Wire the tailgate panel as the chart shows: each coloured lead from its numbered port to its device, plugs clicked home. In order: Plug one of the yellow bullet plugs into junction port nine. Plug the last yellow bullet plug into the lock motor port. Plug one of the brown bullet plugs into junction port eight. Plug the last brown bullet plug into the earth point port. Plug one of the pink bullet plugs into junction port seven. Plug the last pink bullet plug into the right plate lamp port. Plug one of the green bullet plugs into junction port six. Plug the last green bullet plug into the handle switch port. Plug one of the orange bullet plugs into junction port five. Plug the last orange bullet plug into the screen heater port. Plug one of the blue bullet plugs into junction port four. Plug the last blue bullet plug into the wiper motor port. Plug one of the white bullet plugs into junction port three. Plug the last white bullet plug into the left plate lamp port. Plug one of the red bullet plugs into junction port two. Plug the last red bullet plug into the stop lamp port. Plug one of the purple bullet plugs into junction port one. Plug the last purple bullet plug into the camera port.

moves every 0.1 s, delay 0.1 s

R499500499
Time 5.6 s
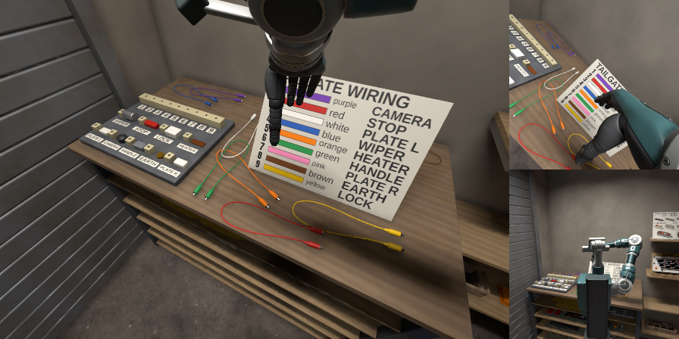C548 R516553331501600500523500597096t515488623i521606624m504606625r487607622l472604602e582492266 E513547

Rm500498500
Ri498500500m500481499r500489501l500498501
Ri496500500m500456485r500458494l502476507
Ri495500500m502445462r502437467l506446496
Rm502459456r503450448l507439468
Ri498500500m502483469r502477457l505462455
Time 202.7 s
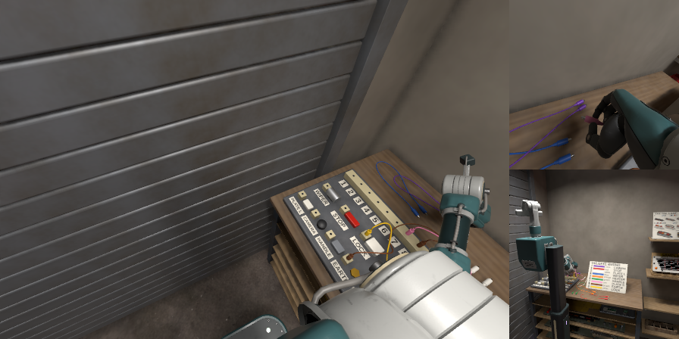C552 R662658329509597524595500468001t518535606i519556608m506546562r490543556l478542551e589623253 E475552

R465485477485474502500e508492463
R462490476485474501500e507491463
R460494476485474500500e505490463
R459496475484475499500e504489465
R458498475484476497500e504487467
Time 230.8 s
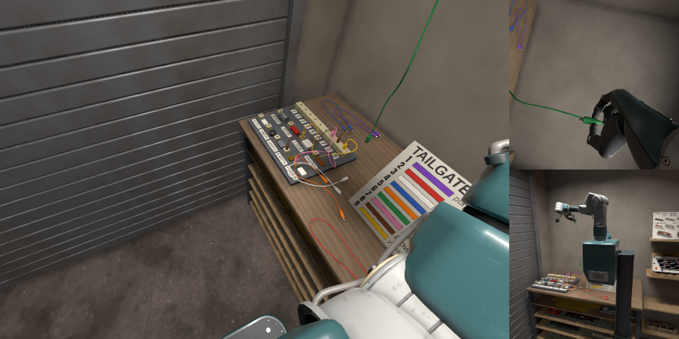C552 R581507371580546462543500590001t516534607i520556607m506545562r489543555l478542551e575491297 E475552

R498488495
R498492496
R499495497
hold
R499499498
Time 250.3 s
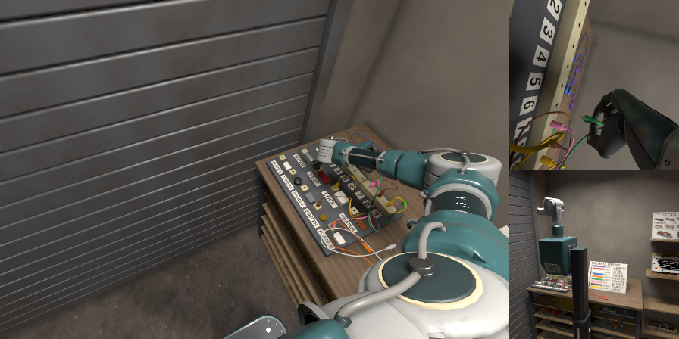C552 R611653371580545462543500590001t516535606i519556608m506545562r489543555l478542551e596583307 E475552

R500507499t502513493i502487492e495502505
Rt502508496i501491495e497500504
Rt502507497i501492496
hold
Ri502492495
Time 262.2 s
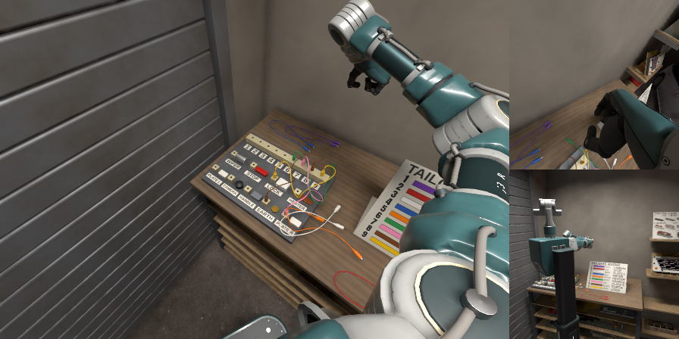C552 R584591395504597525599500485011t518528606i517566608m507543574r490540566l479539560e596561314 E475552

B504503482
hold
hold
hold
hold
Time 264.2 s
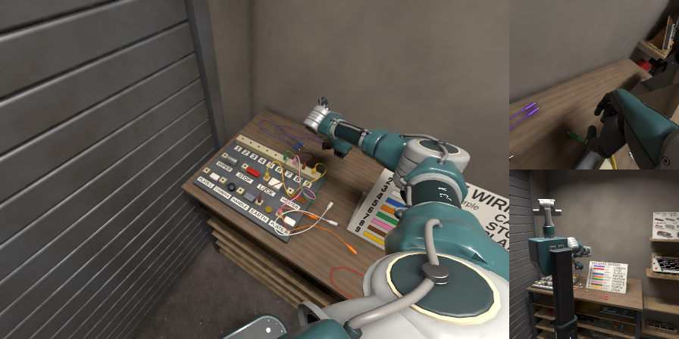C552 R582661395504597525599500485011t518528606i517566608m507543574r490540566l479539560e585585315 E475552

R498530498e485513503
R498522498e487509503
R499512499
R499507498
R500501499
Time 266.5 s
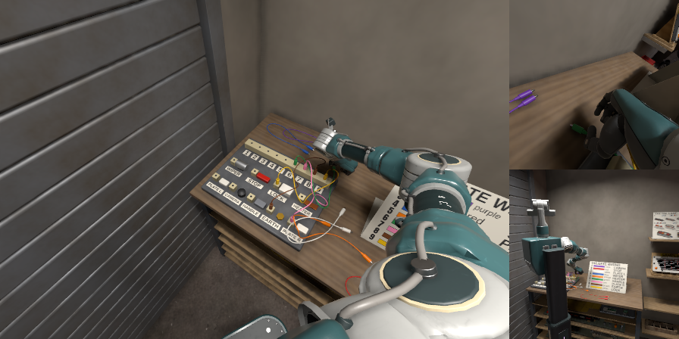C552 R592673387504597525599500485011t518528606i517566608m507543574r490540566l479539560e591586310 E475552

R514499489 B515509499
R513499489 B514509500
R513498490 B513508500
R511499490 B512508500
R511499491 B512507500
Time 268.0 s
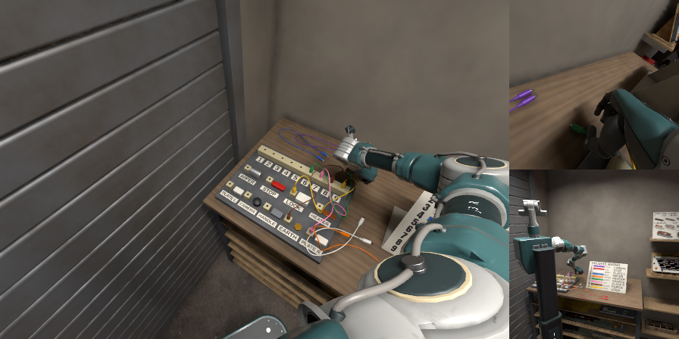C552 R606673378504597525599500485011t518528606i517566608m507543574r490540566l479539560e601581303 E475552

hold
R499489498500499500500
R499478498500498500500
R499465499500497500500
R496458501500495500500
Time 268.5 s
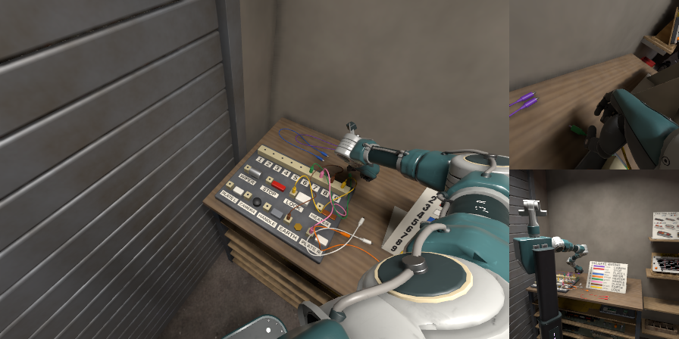C552 R605665378503597525599500488011t518528606i517566608m507543574r490540566l479539560e604576302 E475552

R489450505501494500500
R481447509501493500500
R475452513500493500500
R472459516500494500500
R471469517500495500500
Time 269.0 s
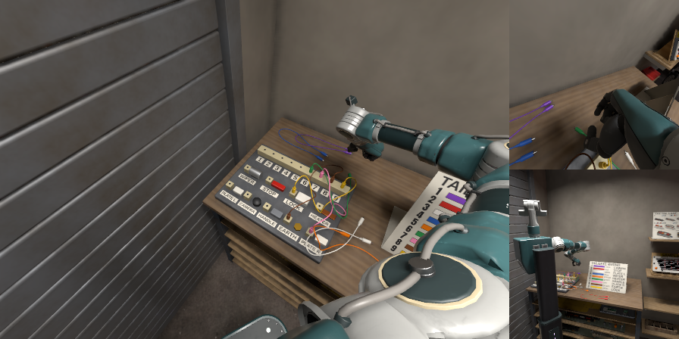C552 R596641384500597526600500499011t518528606i517566608m507543574r490540566l479539560e606569301 E475552

R473476515500496500500
R479483511500497500500
R484488507500498500500
R490492504500498500500
R494495502
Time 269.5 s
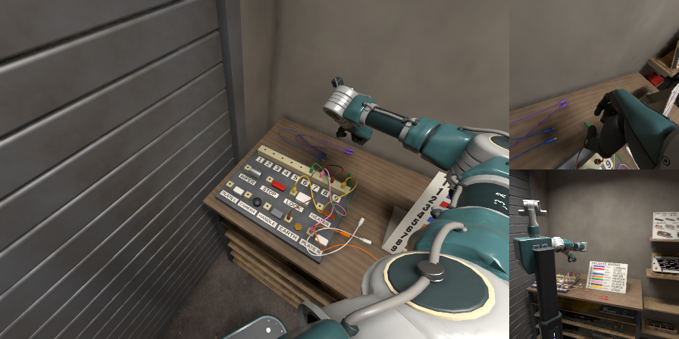C552 R586633390499597526600500504011t518528606i517566608m507543574r490540566l479539560e602571306 E475552

hold
hold
hold
B496498500
B486492501
B471484502
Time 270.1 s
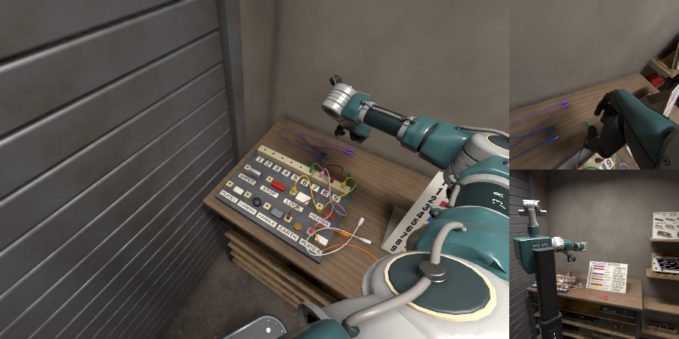C552 R586633390499597525600500504011t518528606i517566608m507543574r490540566l479539560e603571305 E475552

R503498496 B459478503
B453475503
B455476503
B463480503
B478488503
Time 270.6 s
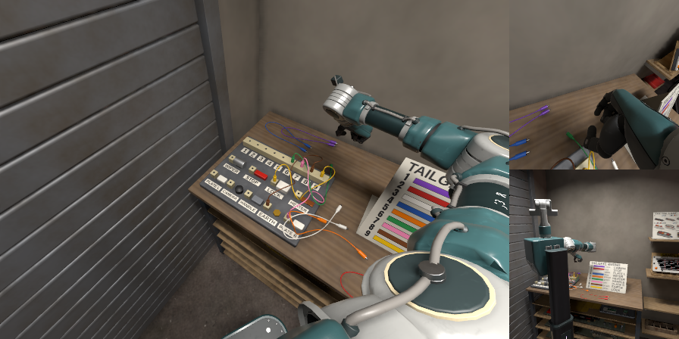C552 R585632391498597526600500504011t518528606i517566608m507543574r490540566l479539560e600571307 E475552

hold
hold
hold
hold
hold
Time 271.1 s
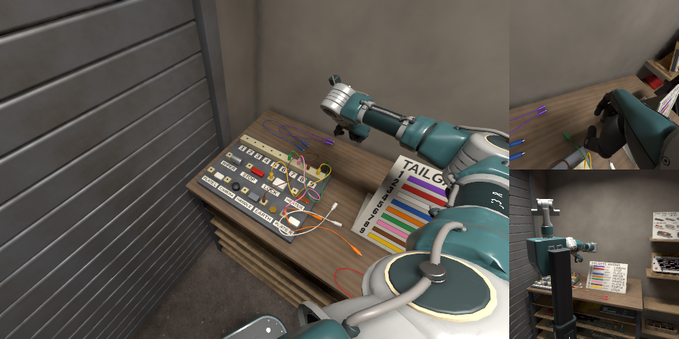C552 R585633390499597525600500505011t518528606i517566608m507543574r490540566l479539560e603571305 E475552

hold
hold
hold
hold
hold
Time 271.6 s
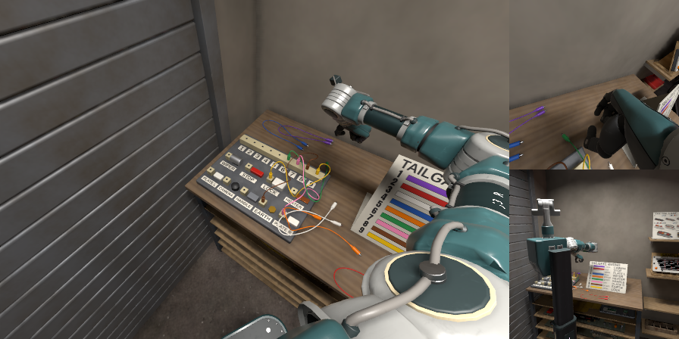C552 R585633391499597526600500504011t518528606i517566608m507543574r490540566l479539560e602571306 E475552

R500508498t500498500i500502500
R500518498
R500530499i500501500
R500538500
R500547499
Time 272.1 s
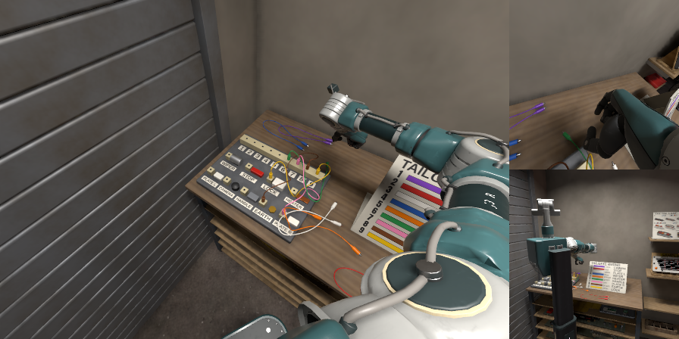C552 R586644391499597526600500504014t518527606i517567608m507543574r490540566l479539560e600575307 E475552

R500551499
R500551499
R500547499
R499541498501501500500e484519505
R499534498
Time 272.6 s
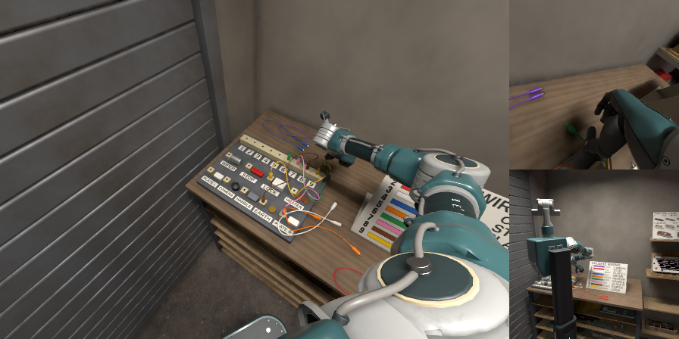C552 R586669391499597526600500504014t518527606i517567608m507543574r490540566l479539560e592587308 E475552

R499525499
R500519498
R500511499
R500505499
R499501499
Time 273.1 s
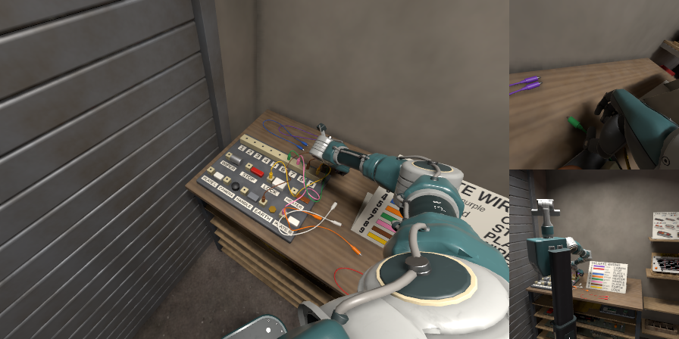C552 R586678391499597526600500504014t518527606i517567608m507543574r490540566l479539560e588591309 E475552

hold
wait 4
R501498498
hold
hold
R499499499
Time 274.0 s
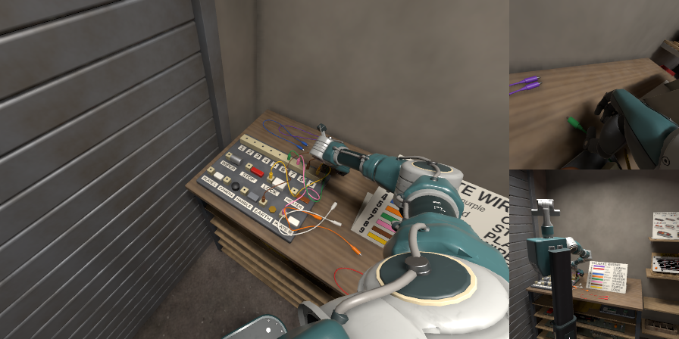C552 R586678391499597526600500504014t518527606i517567608m507543574r490540566l479539560e589591309 E475552

hold
R498500500501500500500
R497503503503501500500
R496506506506501500500
R495509509508502500500
R494510510510502500500
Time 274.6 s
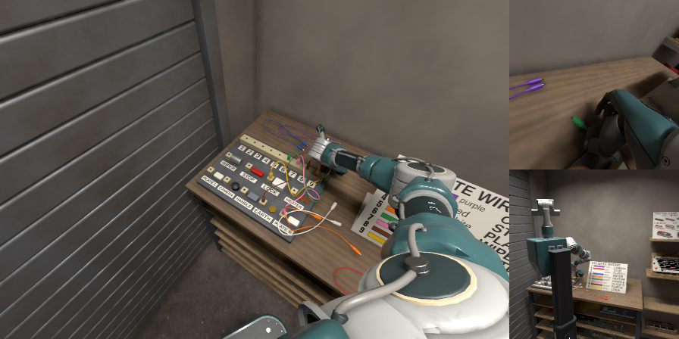C552 R585681394499594533600500502014t518527606i517567608m507543574r490540566l479539560e586594310 E475552

R494511510510502500500
R496512507509502500500
R498512504507501500500
R499511502505500500500
R499510500
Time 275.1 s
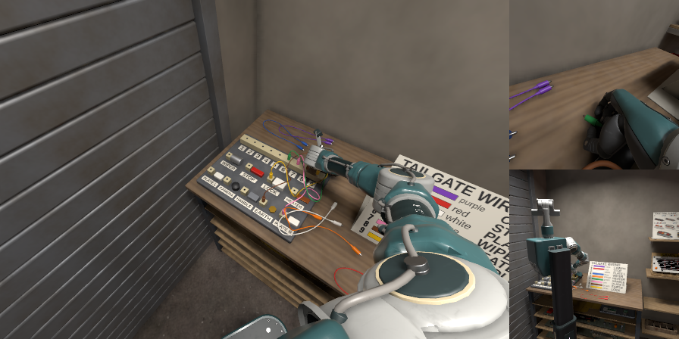C552 R584685399499590545600501500014t518527606i517567608m507543574r490540566l479539560e581598311 E475552

R500511500503500498500
hold
hold
hold
hold
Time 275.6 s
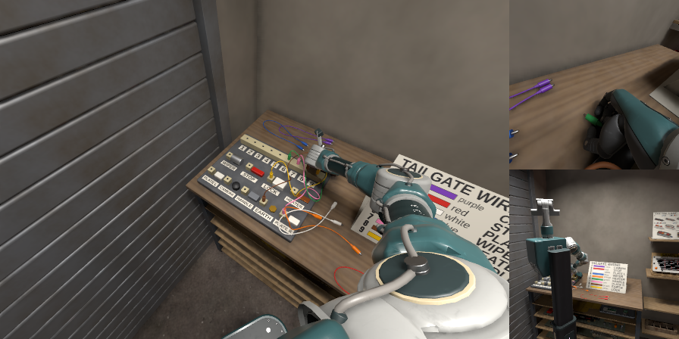C552 R584686400497590544600504500014t518527606i517567608m507543574r490540566l479539560e581599312 E475552

R501508500t500505500i501495500
R501507500
R501506500i501495500
R501506500t500502500i500495500
R501506500i500495500
Rt500502500i500495500
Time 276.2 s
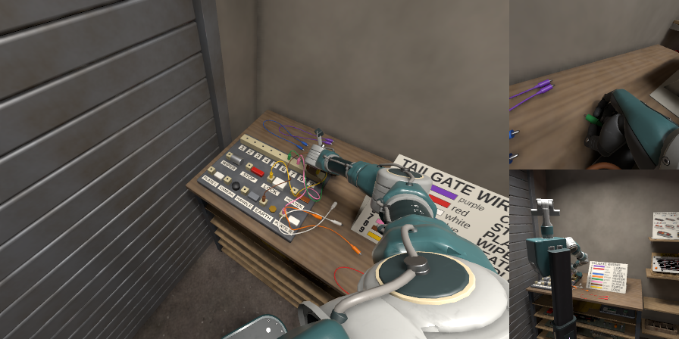C552 R584685400497590544600503500005t518532607i518560608m507543574r490540566l479539560e581599312 E475552

Ri500499500
Rt500506497i501493496m500500499r500500499l500500499
Rt501513493i503487492m500500497r500500497l500500497
Rt502518490i504483489l501500497
Rm500500497r500500497
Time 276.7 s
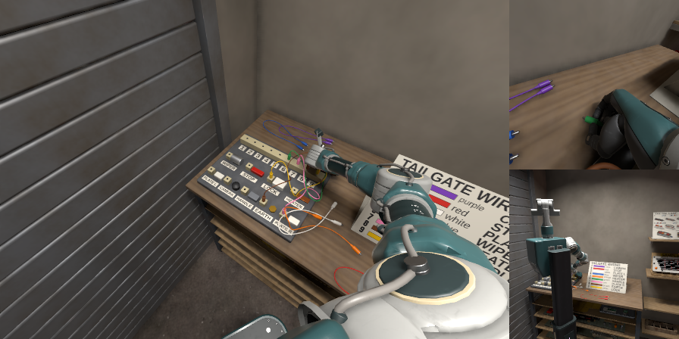C552 R584685400497590544600503500001t517534606i518557608m507544572r490540565l479539558e581599312 E475552

Ri504483489m500500497r500500497l501501497
Rm500500497
R501506500i504482488m500500497r500500497
Rt502517490m500500497r500500497l500500498
R500499500502500497500
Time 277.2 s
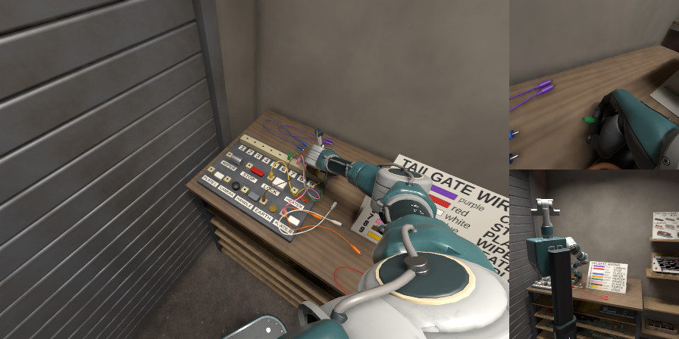C552 R584685400497589545600503500001t517535606i518557609m507544568r490540561l479540554e581599312 E475552

R500489499502498497500m500500497r500501497l500500498
R499473498500496496500e518482498
R496457496498493497500
R492444494495489498500t503516491i504483489m500501498r500501498l500501499
R488438491492485497500t503517490i504481487
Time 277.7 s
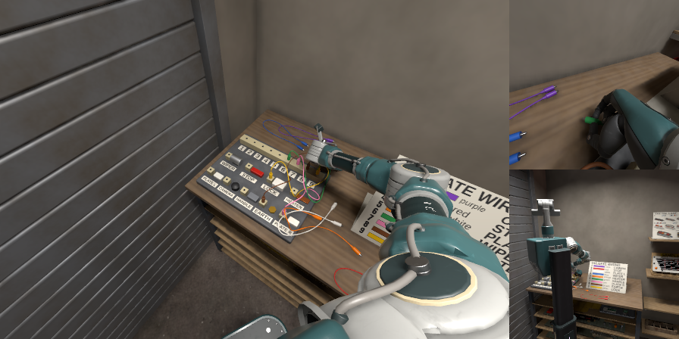C552 R582674399497591542600500508000t517535606i518557609m507544564r490541558l479540552e590589309 E475552

R485434490489483496500l500501499
R484434490488482496500r499502499l500501499
R483434490488481496500
R482434489489480495500e514469497
R480435487489481494500
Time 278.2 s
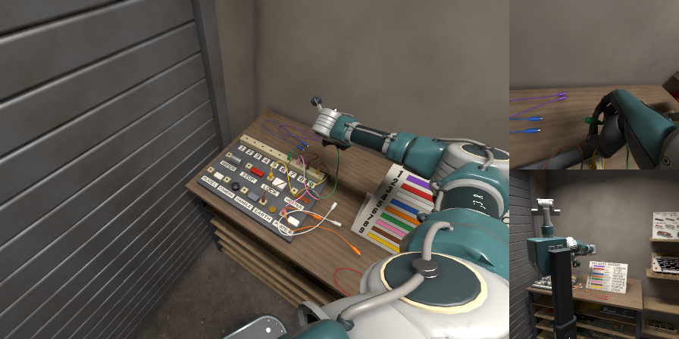C552 R575642394493597523593498537001t517535606i519557609m507545563r490543556l478542551e601573306 E475552

R478436485489481493500
R476437484489481493500
R475438484490481493500
R474439483491481492500
R472440482491481491500
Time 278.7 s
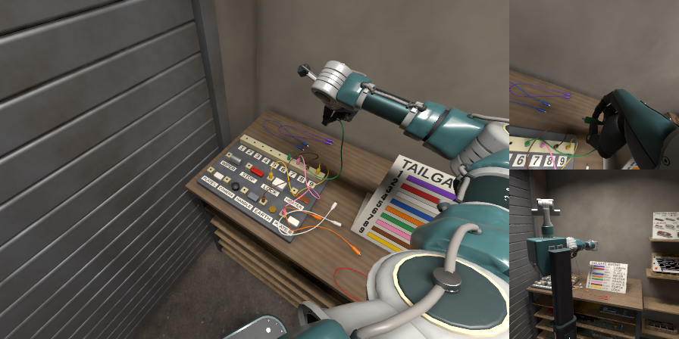C552 R564610387501600504575497566001t517535606i519557609m507545563r490543556l478542551e602565308 E475552

R472440482492482490500
R472440482492482490500e483488518
R469456482492482488500e481487519
R464481483491483486500e478485520
R461510485491485484500e476485520
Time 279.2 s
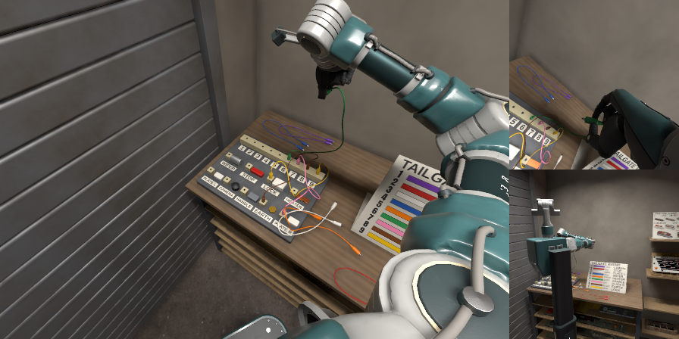C552 R550583378520598493550496587001t517535606i519557609m507545563r490543556l478542551e593559317 E475552

R460534486492487483500t502516491i503483488e475491519
R460550487493487483500t502514492i503485490e471503519
R460555487494488483500t502512493i503486491m500501499e465511520
R460556487494488483500t502511494i502488492e459515520
R460556486495488483500t501508496i502490494e457517518
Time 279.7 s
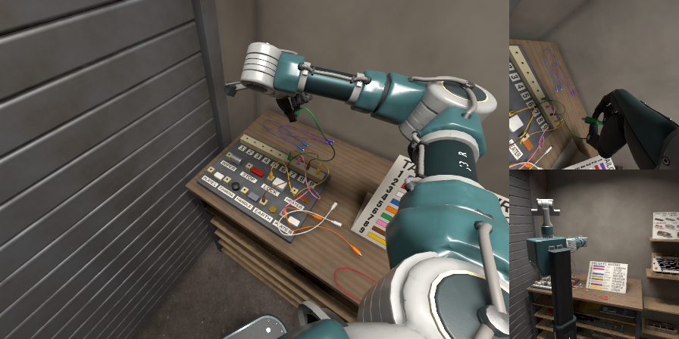C552 R531603372551585489527496596001t517535606i518557609m507545562r490543556l478542551e576560327 E475552

R460555486496487483500e452518516
R461555486498487483500e448520513
R461556486498487483500m500500501e443519510
R461556486499488483500t502509496e439522505
R462554486500488484500t502511494i503488492e441529498
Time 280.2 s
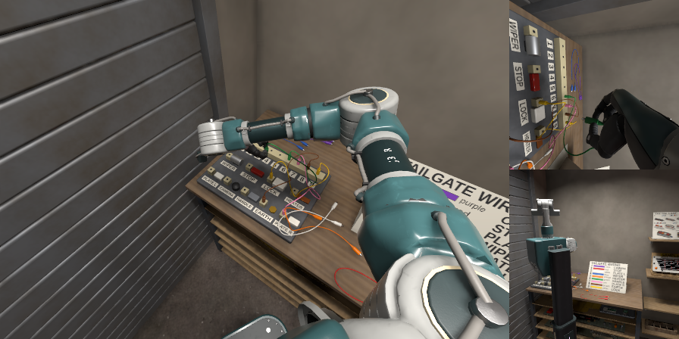C552 R512631366576565499504498600002t517535606i518557609m507546562r490543556l478542551e548570334 E475552

R465551486500488485500t502513493i503486491e445532492
R472547488501490487500t502515492i503485490e453531488
R480542492501492490500t503516491i504483489e462528486
R489535495501495494500t503518490i504482488
R495526497501497497500i504482487
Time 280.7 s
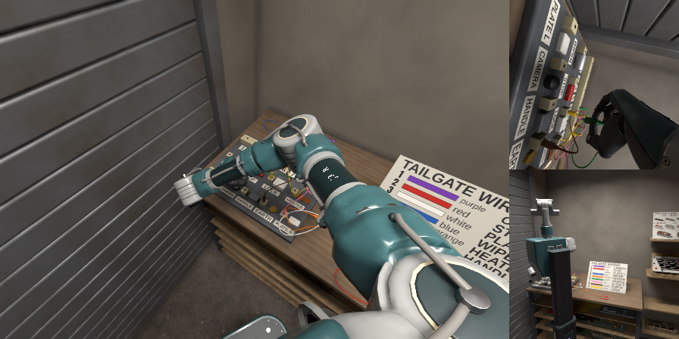C552 R498657362589544514486498599001t517535606i518557609m507546563r490543556l478542551e526585328 E475552

R499518498500498498500i504482487
R500511499t502514492i503485490m500500499
R499505499t501509495i502490493
Rt501508496i501491494
hold
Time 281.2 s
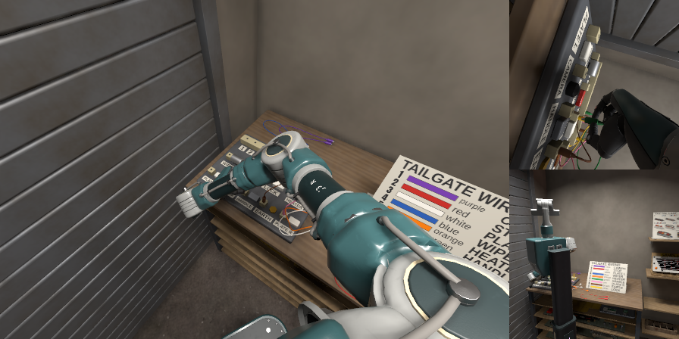C552 R498662362589542515484499599002t517534606i518557609m507546562r490543556l478542551e523589326 E475552

hold
hold
R500499499501500501500
R500500499501500504500
R500501499500500507500
R500501500500500510500
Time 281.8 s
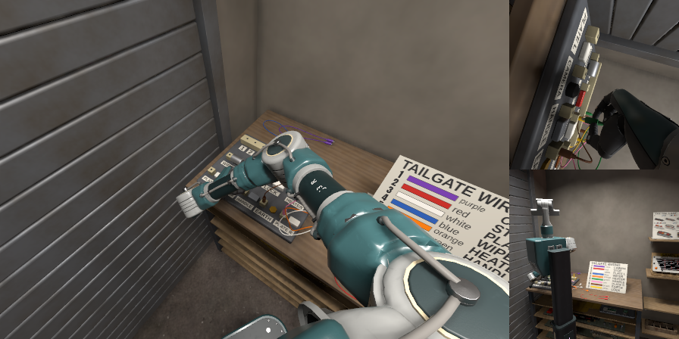C552 R498663362588545516484497599002t517534606i518556609m507546562r490543556l478542551e526589327 E475552

R501501501500500512500
R501502501500499514500
R501503500500499513500
R500505499500500508500
R499508499e499503499
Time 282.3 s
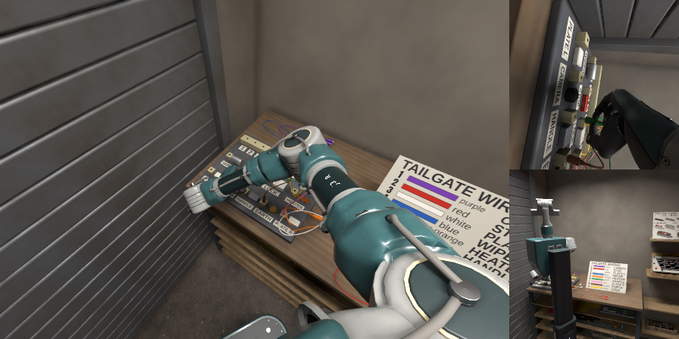C552 R497665363576563516484494598002t517534606i518556609m507546562r490543556l478542551e534587328 E475552

R499509499e494502499
R499508499e496504498
R500507499e498504498
R501506498
R500504498t502510495i502490494m500500501
